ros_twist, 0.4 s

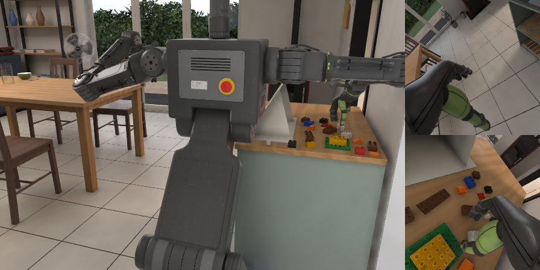R 465 -397 893, 0 -1 -100, 91 40 -1, 50, tips 15 15 125, 24 79 125, 6 80 125, -10 41 66, -22 39 59. L 388 444 1028, 0 0 -100, -100 0 0, 96, tips 15 12 123, 21 -106 124, 4 -106 125, -13 -107 122, -28 -104 102. Base. Camera -982 -286 1265, 90 31 -31, 32 -95 0

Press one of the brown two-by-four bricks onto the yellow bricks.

right_twist: {linear: {x: 0.128, y: 0.031, z: -0.006}, angular: {x: 0.02, y: 0.01, z: 0.71}}
right_gripper: {position: 0.049}
right_thumb: {thumb_x: 0.000, thumb_y: -0.007, thumb_z: 0.000}
right_index: {index_x: 0.000, index_y: 0.000, index_z: 0.000}
right_middle: {middle_x: 0.000, middle_y: 0.000, middle_z: 0.000}
right_ring: {ring_x: 0.000, ring_y: -0.003, ring_z: 0.000}
right_little: {little_x: 0.000, little_y: 0.000, little_z: 0.000}
left_twist: {linear: {x: 0.001, y: 0.000, z: 0.000}, angular: {x: 0.00, y: 0.00, z: 0.00}}
left_gripper: {position: 0.096}
left_thumb: {thumb_x: 0.000, thumb_y: 0.000, thumb_z: 0.000}
left_index: {index_x: 0.000, index_y: 0.000, index_z: 0.000}
left_middle: {middle_x: 0.000, middle_y: 0.000, middle_z: 0.000}
left_ring: {ring_x: 0.000, ring_y: 0.000, ring_z: 0.000}
left_little: {little_x: 0.000, little_y: 0.000, little_z: 0.000}
cmd_vel: {linear: {x: 0.000, y: 0.000}, angular: {z: 0.000}}
